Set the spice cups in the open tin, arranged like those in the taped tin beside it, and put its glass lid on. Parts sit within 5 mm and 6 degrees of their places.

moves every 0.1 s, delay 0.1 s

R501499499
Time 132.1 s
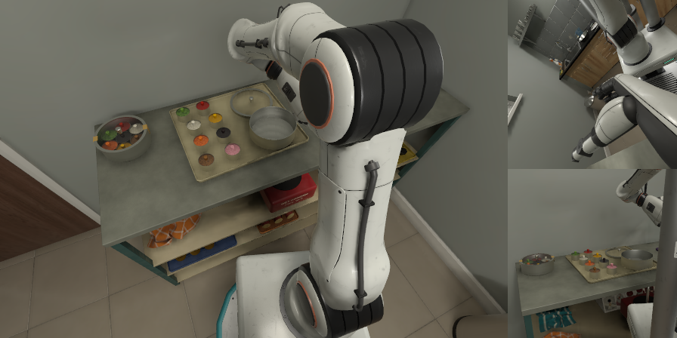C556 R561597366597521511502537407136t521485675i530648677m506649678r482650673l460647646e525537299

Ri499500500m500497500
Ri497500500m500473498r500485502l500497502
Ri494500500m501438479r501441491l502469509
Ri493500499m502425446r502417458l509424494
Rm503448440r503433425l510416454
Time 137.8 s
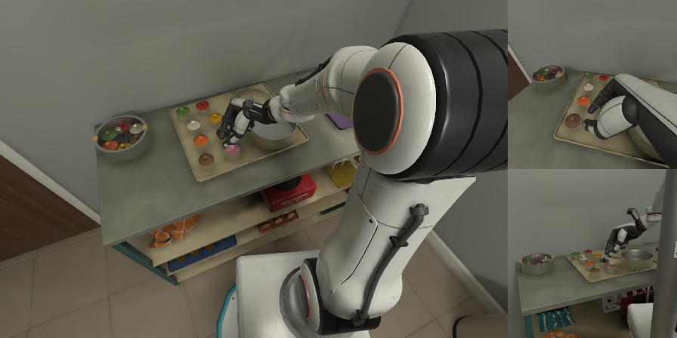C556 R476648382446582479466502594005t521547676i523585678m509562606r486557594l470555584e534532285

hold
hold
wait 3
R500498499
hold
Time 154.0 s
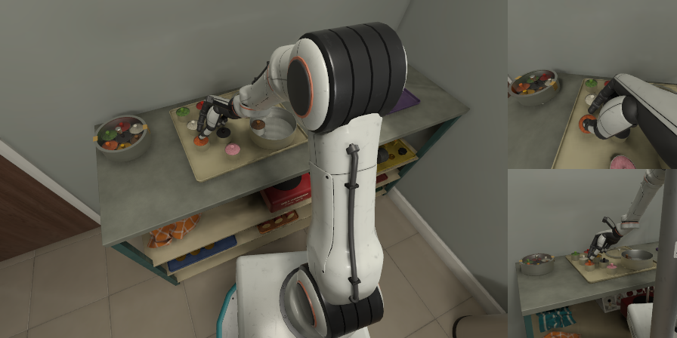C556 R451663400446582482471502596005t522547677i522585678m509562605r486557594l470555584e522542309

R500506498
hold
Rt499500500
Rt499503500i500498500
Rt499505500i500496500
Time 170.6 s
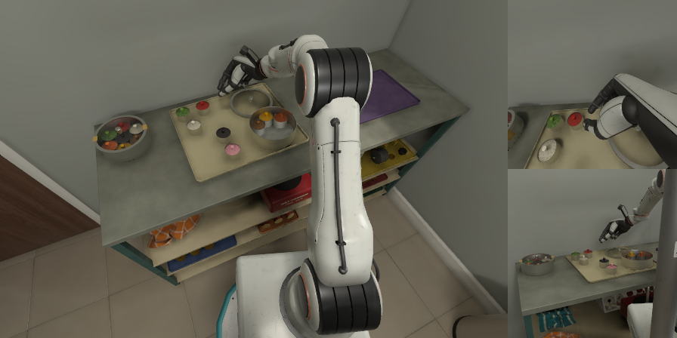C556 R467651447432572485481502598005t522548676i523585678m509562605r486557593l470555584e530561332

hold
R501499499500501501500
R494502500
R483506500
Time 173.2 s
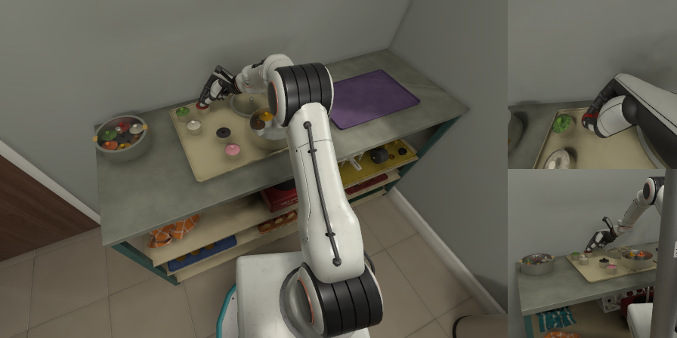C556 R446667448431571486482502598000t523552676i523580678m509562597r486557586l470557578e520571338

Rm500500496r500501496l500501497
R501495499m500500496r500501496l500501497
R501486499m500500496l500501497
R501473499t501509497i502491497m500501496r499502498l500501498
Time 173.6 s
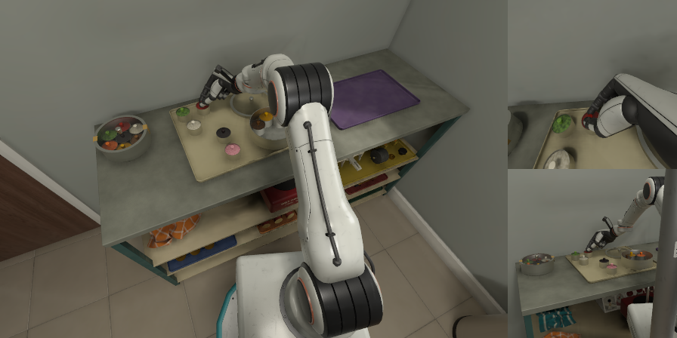C556 R447666448431571486482502598000t522551676i523580678m509562593r486559582l469558574e520569337

R503462498t502510497i502490497r499502498
R511461493t502511497i502489496m500501498
R523464486500502500500r500502499
R534475480500504500500
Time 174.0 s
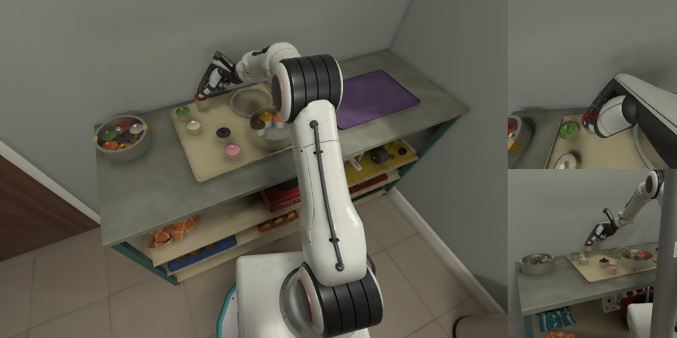C556 R448653447431571486482502598000t522552676i523580678m509564589r485560580l469559573e522563333

R540488476500504500500
R544498474499505500500
R545500473499505500500
R545499473500505500500
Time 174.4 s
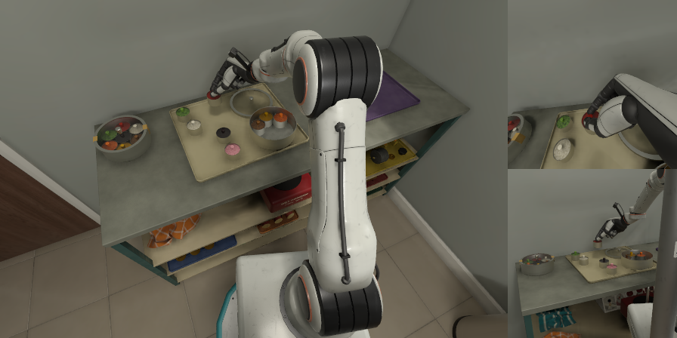C556 R467646437430571493491502600000t522551676i523580678m509564589r486561580l469559573e530548319

R545500473500506500500
R545501473499506500500
R544501472499506500500
R544501472499506500500
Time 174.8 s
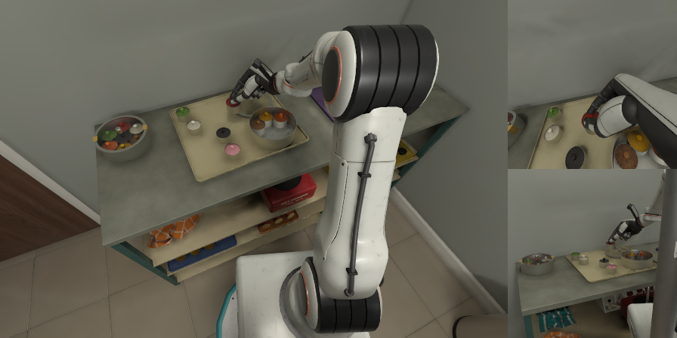C556 R486646426429571500501501600000t522551676i523580678m509564589r486561580l469559573e536541308

R544500473499506500500
R545500473499506499500
R544501473499506499500
R543502474499505500500
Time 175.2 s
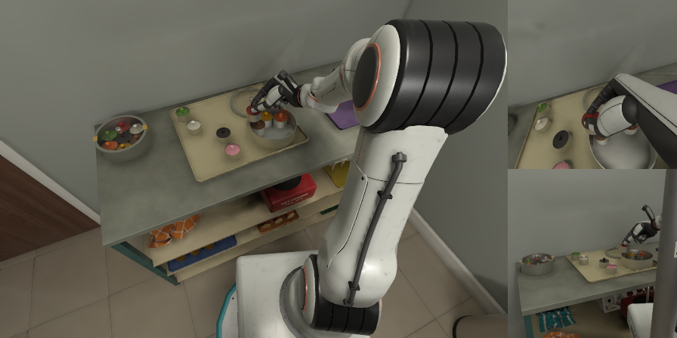C556 R505646415430571508512501599000t522551676i523580678m509564589r486561580l469559573e541536297

R541503476499504500500
R536503479499503500500
R528503482t503511497i501490497
R519503488500501499500
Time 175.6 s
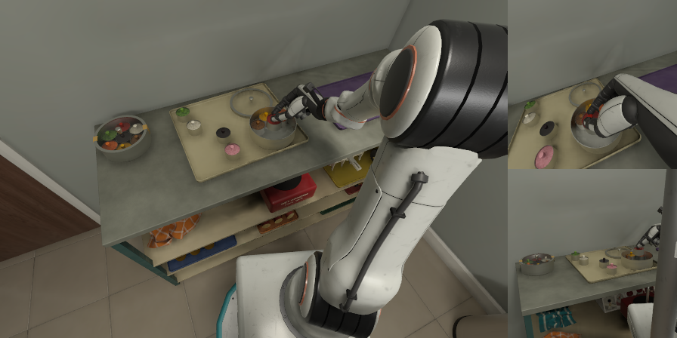C556 R522647406430570512519502598000t522551676i523580678m509564589r486561580l469559573e544534292

R509502495
hold
hold
hold
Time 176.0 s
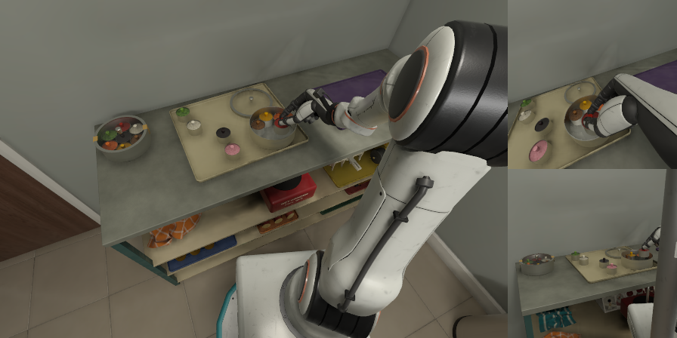C556 R525648404430571513519501598000t523552676i523581678m509564589r486561580l469559573e544534291

hold
hold
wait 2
R498505500
R497512500
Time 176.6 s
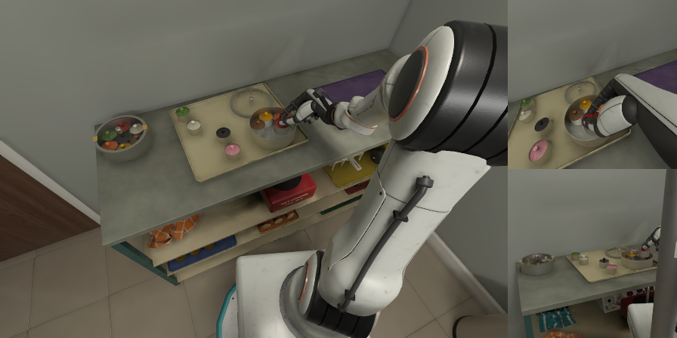C556 R525649404431571512519502598000t523552676i523581678m509564589r486561580l469559573e544534292

R498517500
R500518500
R500519499
R500519499
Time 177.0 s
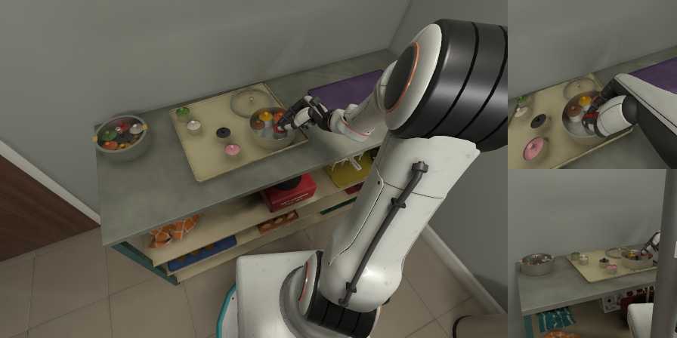C556 R524656404430571512519502598000t523552676i523581678m509564589r486561580l469559573e546536296

R500519499
R500517499
R500513499500500500500
R501509499
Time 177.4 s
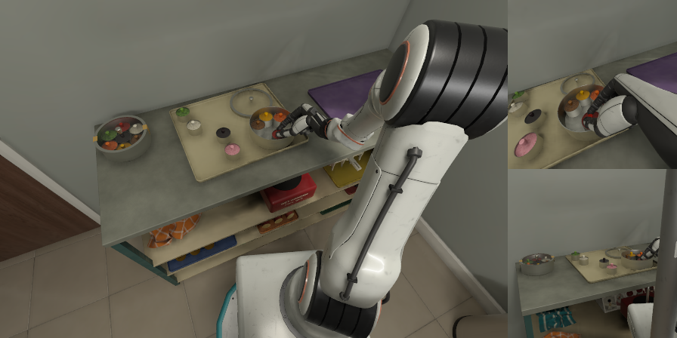C556 R524665404430571512519502598000t523552676i523581678m509564589r486561580l469559573e548539304

hold
R500502499
hold
hold
R500499500500500500500
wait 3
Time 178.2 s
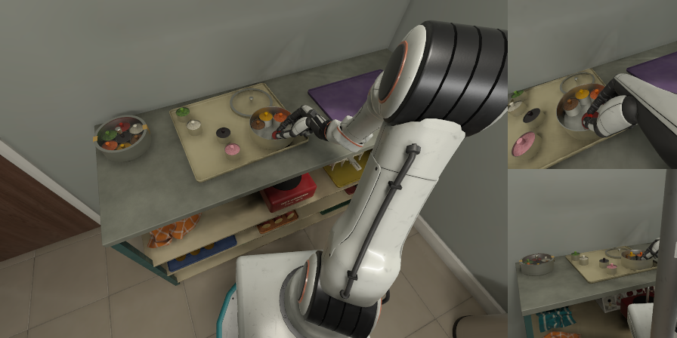C556 R524665404430571512519501598000t523552676i523580678m509564589r486561580l469559573e548539304

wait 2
Rt500511497
hold
Rt500510497
Rt501505498i501495498
Rt501500500i500501500
Rt500499500
Rt500498500i500501500
Rt500498500i500502500
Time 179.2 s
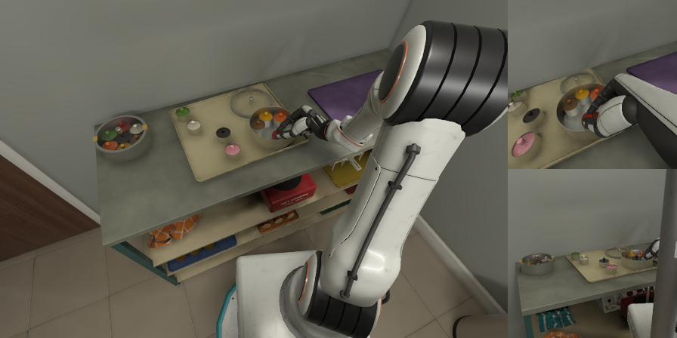C556 R524665404430571512519501598002t523550677i523582678m509564589r486561580l469559573e548539304

Rt500498500i499502500
Rt500498500i499502500
Rr501500500l499500500
R500493499
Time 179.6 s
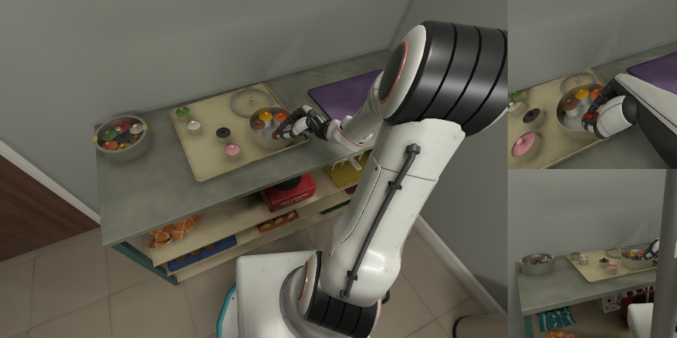C556 R524665405430571512519501598004t524548676i522583678m509564589r486561580l468559573e548539304

R500483498
R494473500500499500500t499500500i500501500m500498504r499499502l501500502
R484466503500497500500m500499506r500495505l502496504
R472471507500494500500t499500500i500501500m500497507r499499507l501498504
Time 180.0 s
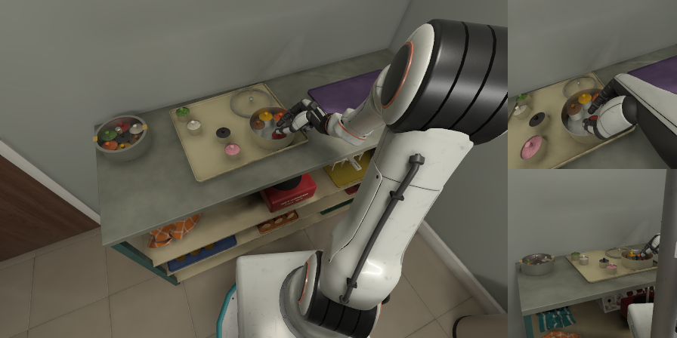C556 R521655405430571511517502599005t523547676i522585678m509562592r486559582l469558575e545536297

R461483511500492500500t499500500m500500509r500499505l501498507
R454494514500490500500t499500500m500500506r500499503l501499506
R452498515500489500500m500500504r500500503l501499506
R452498515500488500500m499500503r500500503l501500503
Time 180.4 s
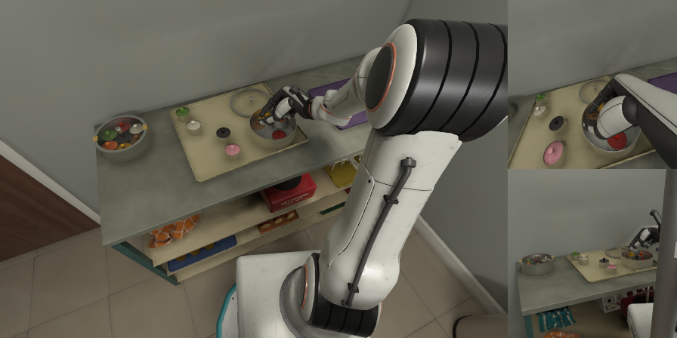C556 R505651410430571502505502600005t522547676i522585678m509561600r486558588l469555582e542536299

R452499514500488501500m499500503r500500503l501500502
R452499514501488501500m500500503r500500503
R452499514501489501500m500501503r499500503l500500501
R453498514501490501500r500499502
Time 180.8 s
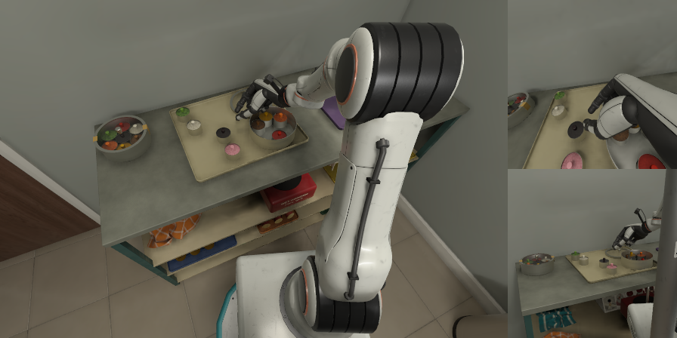C556 R481651416431571487484503599005t522547676i522585678m509561604r486558592l470555584e536542311

R455499513501491501500
R459499512501493501500
R467499509501496501500r500500501
R479498505501498501500
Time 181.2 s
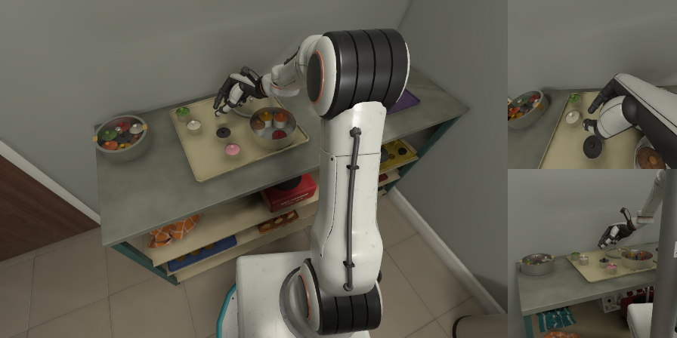C556 R465651420432571480473502596005t522547676i522585678m509562605r486557593l470555585e531547317

R492499502
R500499500
R502499499500500500500
hold
